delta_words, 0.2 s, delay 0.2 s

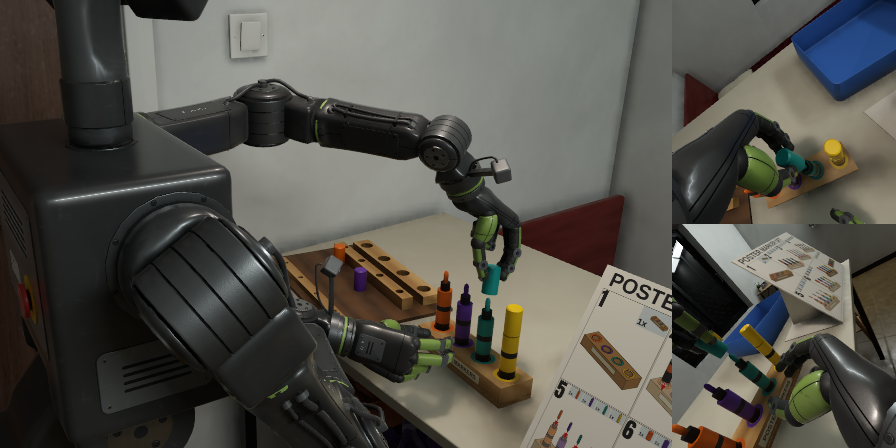R 163 561 969, 77 28 58, 60 0 -80, 33, tips 15 23 124, 24 70 125, 6 71 125, -10 40 66, -22 39 59. L 249 460 1007, -5 98 -18, -86 -13 -50, 17, tips 16 -31 124, 24 -63 125, 6 -63 125, -10 -43 56, -22 -41 51. Base. Camera 1405, 1 36 93, 100 -2 0

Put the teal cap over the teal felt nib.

R right 0 close 1t500500500i500501500m500500500r500500499l500500500 L left 1 down 8 near 1 tipright 1 close 15t501486496i498509497m500508497r500501500l500500500 B500500500
